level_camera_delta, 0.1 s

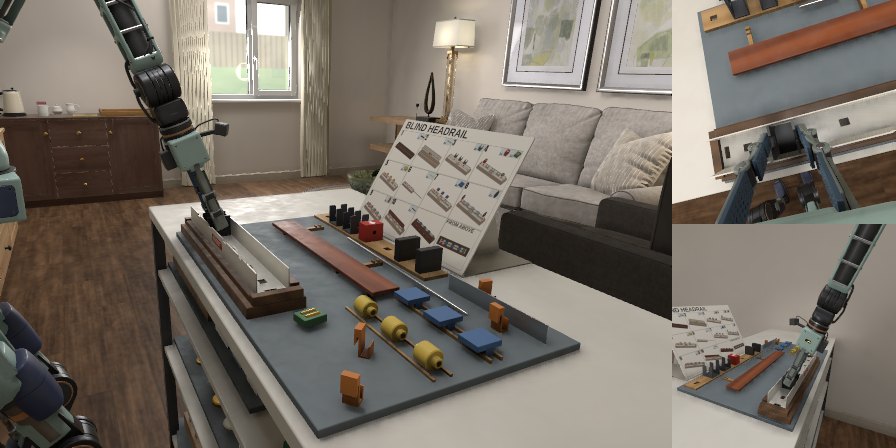R -247 289 1014, 30 94 16, 46 0 -89, 46. Base. Camera 371, 1 28 96, 100 -2 0

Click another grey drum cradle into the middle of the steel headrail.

R502470501500500500500 B500500500
